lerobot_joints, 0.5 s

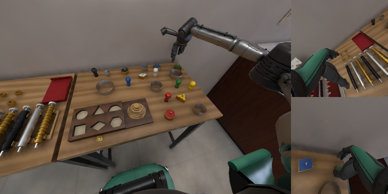R joints 104 49 -93 70 61 -65 55, 699 -373 76, 1 -1 -100, 88 -47 1, 44, tips 15 17 124, 24 76 125, 7 76 125, -10 40 66, -21 39 60. L joints 115 105 -74 113 93 -81 9, 417 473 228, 0 0 -100, -100 0 0, 96, tips 15 12 123, 21 -106 124, 4 -106 125, -13 -107 122, -28 -104 102. Torso joints 179. Base. Camera 170 -23 397, 60 -21 -77, -26 -96 6
{"right_j1.pos": 103.6, "right_j2.pos": 49.4, "right_j3.pos": -92.7, "right_j4.pos": 69.9, "right_j5.pos": 61.4, "right_j6.pos": -65.4, "right_j7.pos": 55.1, "right_grip.pos": 46, "right_thumb_x.pos": 15.0, "right_thumb_y.pos": 17.0, "right_thumb_z.pos": 124.3, "right_index_x.pos": 23.5, "right_index_y.pos": 76.3, "right_index_z.pos": 125.4, "right_middle_x.pos": 6.6, "right_middle_y.pos": 76.2, "right_middle_z.pos": 125.4, "right_ring_x.pos": -9.8, "right_ring_y.pos": 40.1, "right_ring_z.pos": 66.3, "right_little_x.pos": -21.4, "right_little_y.pos": 39.1, "right_little_z.pos": 59.9, "left_j1.pos": 115.0, "left_j2.pos": 104.6, "left_j3.pos": -74.0, "left_j4.pos": 113.2, "left_j5.pos": 92.6, "left_j6.pos": -80.9, "left_j7.pos": 9.4, "left_grip.pos": 100, "left_thumb_x.pos": 15.1, "left_thumb_y.pos": 12.0, "left_thumb_z.pos": 123.1, "left_index_x.pos": 21.1, "left_index_y.pos": -105.7, "left_index_z.pos": 124.2, "left_middle_x.pos": 4.0, "left_middle_y.pos": -106.2, "left_middle_z.pos": 125.3, "left_ring_x.pos": -12.5, "left_ring_y.pos": -106.9, "left_ring_z.pos": 121.6, "left_little_x.pos": -28.1, "left_little_y.pos": -104.4, "left_little_z.pos": 102.2, "t1.pos": 178.9, "forward.pos": 0.0, "left.pos": 0.0, "turn_left.pos": 0.0}

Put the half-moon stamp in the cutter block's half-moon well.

{"right_j1.pos": 103.6, "right_j2.pos": 51.4, "right_j3.pos": -92.1, "right_j4.pos": 70.2, "right_j5.pos": 61.5, "right_j6.pos": -65.9, "right_j7.pos": 54.7, "right_grip.pos": 46, "right_thumb_x.pos": 15.1, "right_thumb_y.pos": 16.9, "right_thumb_z.pos": 124.3, "right_index_x.pos": 23.5, "right_index_y.pos": 76.3, "right_index_z.pos": 125.4, "right_middle_x.pos": 6.6, "right_middle_y.pos": 76.3, "right_middle_z.pos": 125.3, "right_ring_x.pos": -9.7, "right_ring_y.pos": 40.1, "right_ring_z.pos": 66.5, "right_little_x.pos": -21.0, "right_little_y.pos": 38.6, "right_little_z.pos": 59.2, "left_j1.pos": 115.0, "left_j2.pos": 104.6, "left_j3.pos": -74.0, "left_j4.pos": 113.3, "left_j5.pos": 92.6, "left_j6.pos": -80.9, "left_j7.pos": 9.5, "left_grip.pos": 100, "left_thumb_x.pos": 15.1, "left_thumb_y.pos": 12.0, "left_thumb_z.pos": 123.1, "left_index_x.pos": 21.1, "left_index_y.pos": -105.7, "left_index_z.pos": 124.2, "left_middle_x.pos": 4.0, "left_middle_y.pos": -106.2, "left_middle_z.pos": 125.3, "left_ring_x.pos": -12.5, "left_ring_y.pos": -106.9, "left_ring_z.pos": 121.6, "left_little_x.pos": -28.1, "left_little_y.pos": -104.4, "left_little_z.pos": 102.2, "t1.pos": 178.8, "forward.pos": 0.0, "left.pos": -0.1, "turn_left.pos": 0.0}
